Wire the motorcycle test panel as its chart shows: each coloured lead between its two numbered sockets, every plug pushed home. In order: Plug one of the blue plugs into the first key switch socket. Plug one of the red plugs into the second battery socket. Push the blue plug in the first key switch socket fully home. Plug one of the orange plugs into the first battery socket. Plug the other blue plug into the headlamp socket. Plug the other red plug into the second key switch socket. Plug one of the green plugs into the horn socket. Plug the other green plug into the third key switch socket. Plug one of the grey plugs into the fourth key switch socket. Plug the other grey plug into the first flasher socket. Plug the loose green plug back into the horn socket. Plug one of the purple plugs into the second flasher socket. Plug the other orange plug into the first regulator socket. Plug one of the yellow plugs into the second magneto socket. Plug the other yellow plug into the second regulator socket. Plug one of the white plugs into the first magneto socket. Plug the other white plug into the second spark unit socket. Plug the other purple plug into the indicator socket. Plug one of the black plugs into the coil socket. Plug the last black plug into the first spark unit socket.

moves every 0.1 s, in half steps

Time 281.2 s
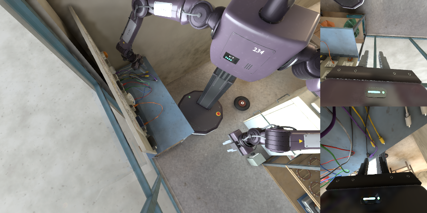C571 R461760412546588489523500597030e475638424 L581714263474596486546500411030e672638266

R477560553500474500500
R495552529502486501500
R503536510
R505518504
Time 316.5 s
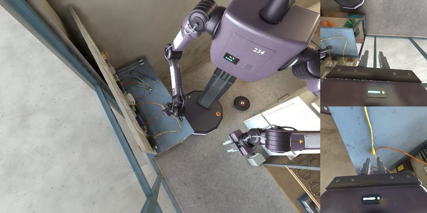C571 R499768339462583541427500431018e513692401 L581714263474596487546500411030e672638266

R493536512
R499520504
hold
hold
hold
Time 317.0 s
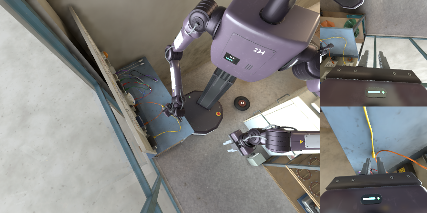C571 R498773340461582542428501431018e514692400 L582714263474596487546500411030e672638266

R504518498499500502500
R507536498
R499532504
R490520513
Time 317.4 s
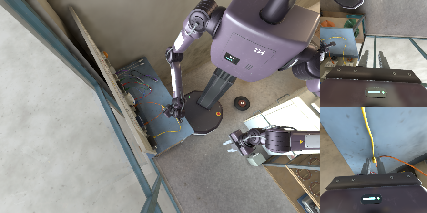C571 R499778339460582542428500431018e515693398 L581714263474596487546500411030e672638266

R487512517
R487508517
R491504511
hold
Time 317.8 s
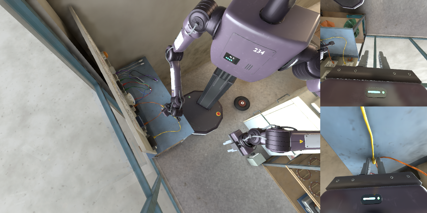C571 R496780342460582541428500431018e515693400 L581714263474596487546500411030e672638266

hold
R499500502500500500482
hold
hold
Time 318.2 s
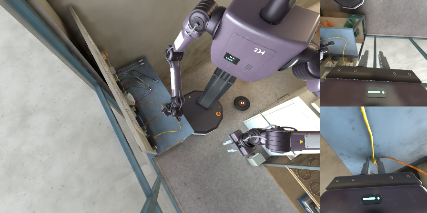C571 R496780342460582542428500431017e515693400 L582714262474596487546500411030e672638266

hold
hold
hold
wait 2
R503472500
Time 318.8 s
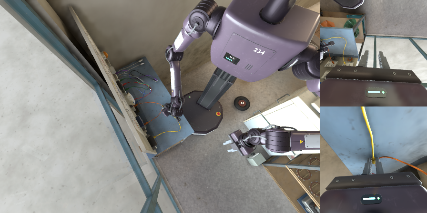C571 R496780342460582542428500431011e515693400 L581714263474596487546500411030e672638266

R502442497500496500500
R492420491500478500500
R484412485500458500500
R475418480500444500500
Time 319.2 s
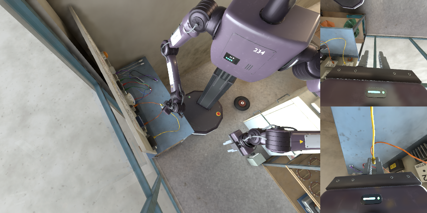C571 R494762339452582531445500416011e507689406 L581714263474596487546500411030e672638266

R469432478502436501500
R467442474502434501500
R466448472500434500500
R466458472500434500500
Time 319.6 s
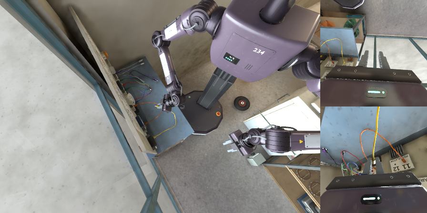C571 R487750333443582504493500400011e495679413 L581714263474596487546500411030e672638266

R463470469499434502500
R460492464499434502500e440432502
R455514460499436502500e440432486
R445532460499450502500
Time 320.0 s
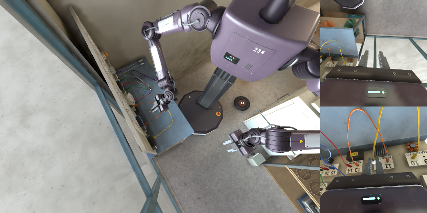C571 R477750325446581477540500408011e483664414 L581714263474596487546500411030e672638266

R444542462499466502500
R454534472
R471524482498496499500
R486510492
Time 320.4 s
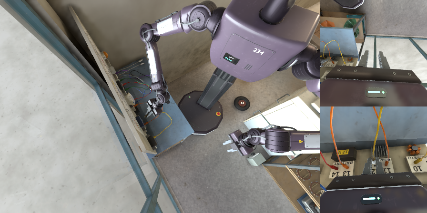C571 R468757319449581470550500413011e481663410 L581714263474596487546500411030e672638266

hold
hold
R502500501
R500500500
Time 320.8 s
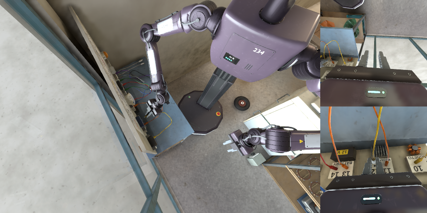C571 R468757319449581470550499413011e481664410 L581714263474596487546500411030e672638266

R492500497499500504500
R483500492498500509500
R480500490
R482500491
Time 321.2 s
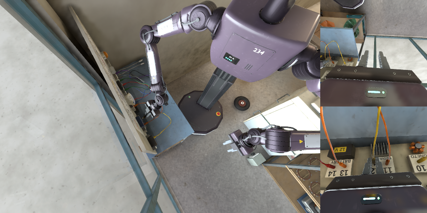C571 R464757317446578470550501413011e481664408 L581714263474596487546500411030e672638266

R485498491
R486498492
R488498493
R486498495
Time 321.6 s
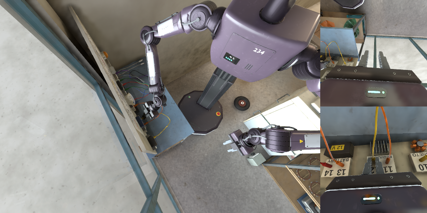C571 R462757315446579470550501413011e481665407 L582714263474596487546500411030e672638266

R483498492
R480498490
R477498490
R474496488
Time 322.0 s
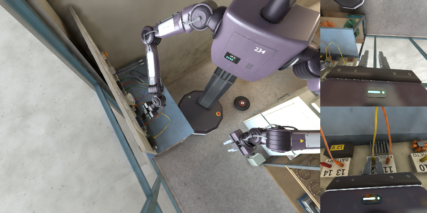C571 R461758315447580471550501414011e481666407 L582714263474596486546500411030e672638266

R474496488
hold
hold
R479494489500500497500
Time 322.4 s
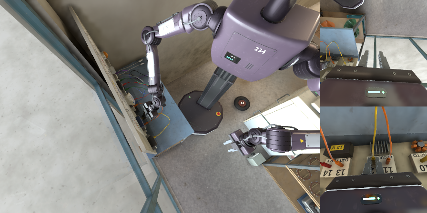C571 R461758315448580471550502414011e482666406 L582714263474596487546500411030e672638265

R482492491502500491500
R482494494498494496500
R482496494492488507500
R482496494489492514500e491486498
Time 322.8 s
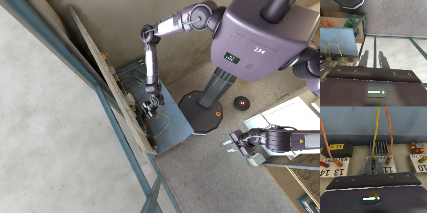C571 R461758315451581468555500417011e481665408 L582714263474596487546500411030e672638265

R483496492488500519500
R485496491489508517500
R485496491491514511500
R486494489495518504500
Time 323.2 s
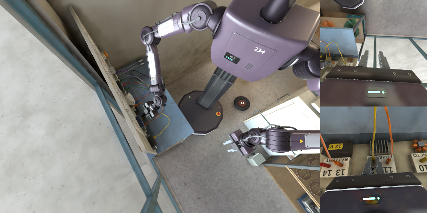C571 R461758315443576467552501414011e481665406 L582714263474596487546500411030e672638265

R486494489500518497500
R486492489502512491500
R485492491503504490500
R483492492503494490500
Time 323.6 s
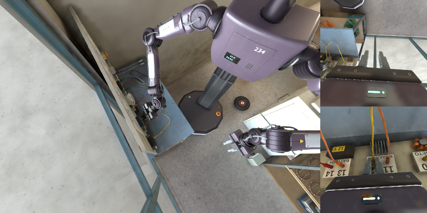C571 R461758315448582475545502411011e483668406 L582714263474596487546500411030e672638265

R482492494499488494500
R480496493494492505500
R480496490491498515500
R480496490493500512500
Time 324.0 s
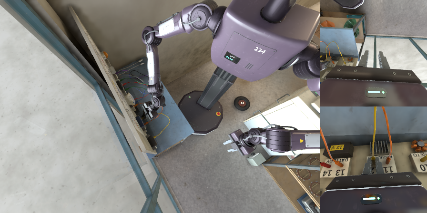C571 R461758315448580471550501413011e482667407 L582714263474596486546500411030e672638265

hold
hold
hold
R480492490502500494500
R482492491507500485500
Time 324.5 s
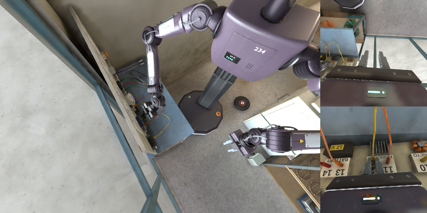C571 R461758315448580471550501414011e483667407 L582714263474596487546500411030e672638265

R480494493499492494500
R480496493490482510500
R488498496487486520500
R486498495485496523500
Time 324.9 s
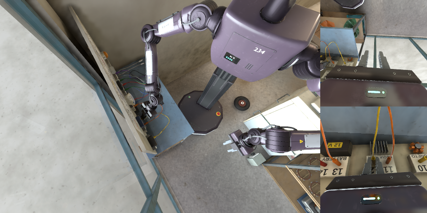C571 R460758315451580466558501418011e482665409 L581714263474596487546500411030e672638265

R488498493486510522500
R489498491488520516500
R490498490495524504500
R490496490500524493500
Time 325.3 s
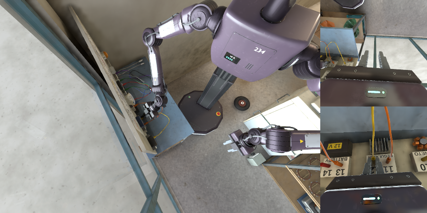C571 R460758314440574469548501412011e484669407 L582714263474596487546500411030e672638265

R490494490507516485500
R488492493507504480500
R488494496506490482500
R487494497503482490500
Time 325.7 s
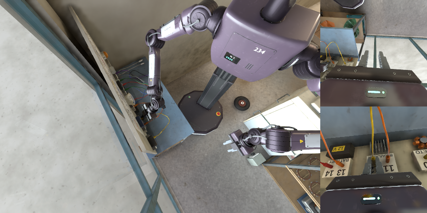C571 R460757314450584477544501410011e487672408 L582714263474596487546500411030e672638265

R486498495495486506500
R486500495488494519500
R486500495489500514500
hold
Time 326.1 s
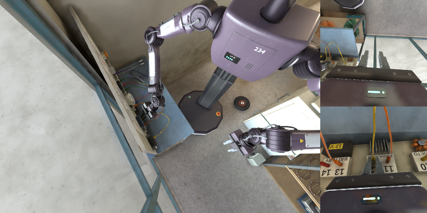C571 R460758314447579470550501414011e485670409 L582714263474596486546500411030e672638266

hold
R486498495498500503500
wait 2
R496498499
R503498502
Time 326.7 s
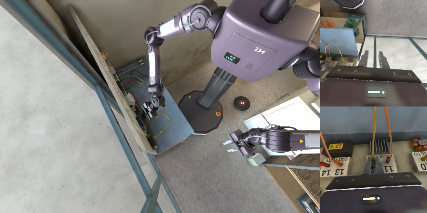C571 R460758314447579470550501413011e485669409 L582714263474596487546500411030e672638265

R505498504
hold
hold
hold
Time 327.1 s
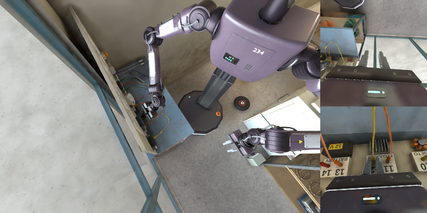C571 R460758314446579469550500413011e485669410 L581714262474596487546500411030e672638266

hold
R497496500
R492496497
R488496493502500497500e497502488
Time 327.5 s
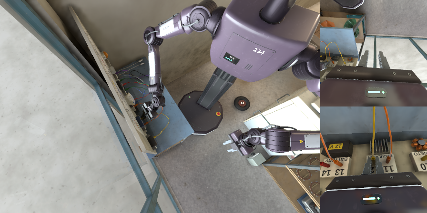C571 R460758314447579469550500414011e485669410 L581714263474596487546500411030e672638266

R483496492503500492500
R483496492498494499500
R482498494493490510500
R483500492491500515500
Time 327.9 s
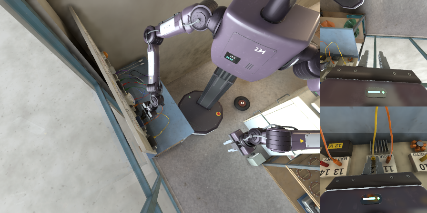C571 R460757314450581469553500415011e484668410 L582714263474596487546500411030e672638266

R485500491491510515500
R485498491496516505500
R485496491501514496500
R483496492501504496500
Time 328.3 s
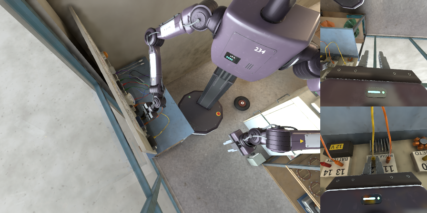C571 R460758314445579472546502411011e486671408 L582714263474596487546500411030e672638265

R484498495497492500500
hold
hold
hold
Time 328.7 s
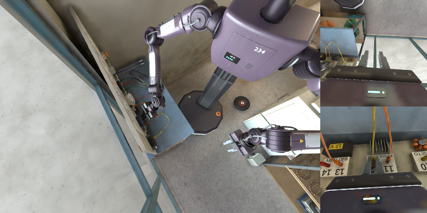C571 R460757314447579470550501413011e485670409 L582714263474596487546500411030e672638265

R494498498
R503498502
R505498504
hold
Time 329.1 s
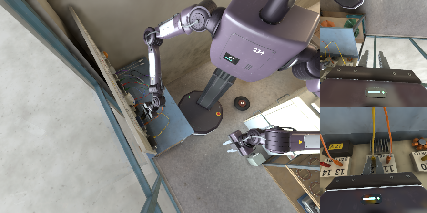C571 R460758314446578470549501413011e485669410 L581714262474596487546500411030e672638265

hold
hold
R505498504500498500513
hold
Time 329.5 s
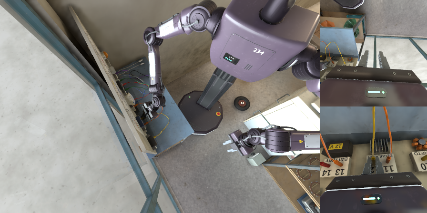C571 R460758314446578469550501413011e485669410 L581714263474596487546500411030e672638266

R505498504500500500500
hold
hold
hold
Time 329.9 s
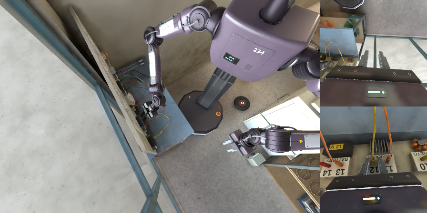C571 R460757315446578469550501413024e485669410 L581714263474596487546500411030e672638266

R503496502
R517482511
R532466524500504500506
R546456548503518500500
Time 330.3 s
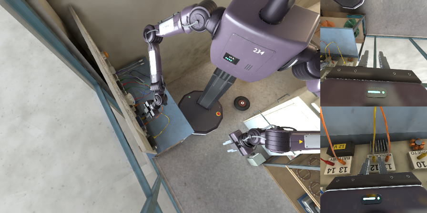C571 R464754317446578470549501413024e485667413 L581714262474596487546500411030e672638266

R554454567505534496500
R551462577506550495500
R543472586506560495500
R539480591506562492500
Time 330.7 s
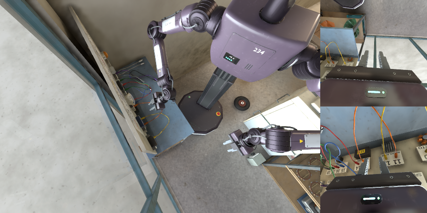C571 R474746331442581489523502403030e491671421 L581714263474596487546500411030e672638266

R536486598503564490500
R534494607495564491500
R531502614489562491500
R521510620485562493500
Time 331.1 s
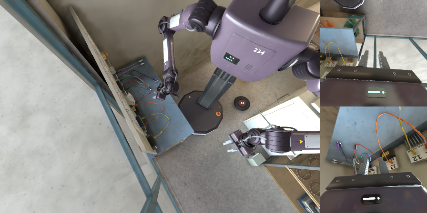C571 R482744355451586515471500404030e507674435 L581714263474596487546500411030e672638266

R511516617482560497500
R494514606486560499500
R478510597488562499500
R468508591493562500500
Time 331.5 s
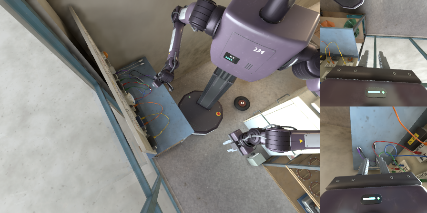C571 R481747379463590525430491429030e528672448 L581714263474596487546500411030e672638266

R463506588497562498500
R459504582497562498500
R461506581495562496500
R459506579495562496500
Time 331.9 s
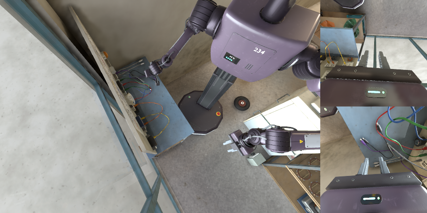C571 R473748398480591535405491469030e549682439 L581714263474596487546500411030e672638265

R459506579496562499500e517544432
R459506579496562499500e496538436
R460506578494562498500
R459504577494562501500
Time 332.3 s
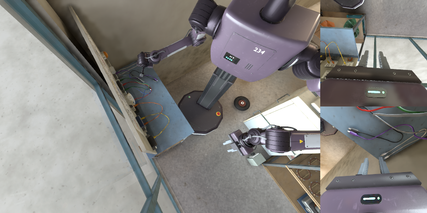C571 R465749414497593537401492511030e549690424 L581714263474596487546500411030e672638266

R459506577494562501500
R457508575494560501500
R455514574498558499500
R455536559505546491500
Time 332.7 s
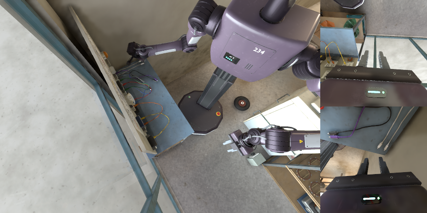C571 R455751433516594530420494560030e535694417 L581714263474596487546500411030e672638266

R454556543511532483500
R465568526512518481500
R483574509509502485500
R496564502506496492500
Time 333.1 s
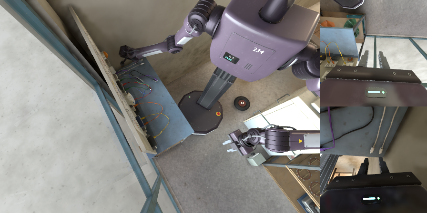C571 R448766439533588533430500571030e514690413 L581714263474596487546500411030e672638266

R502544501
R504522501
R503508500500498500500
hold
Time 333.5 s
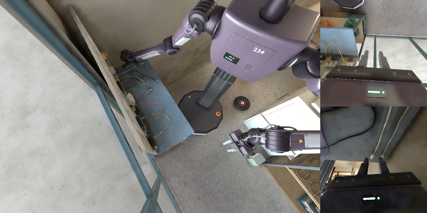C571 R448773440534587535429500571030e511689411 L581714263474596487546500411030e672638266

R500498500
hold
R510510507
R521526516499498502500
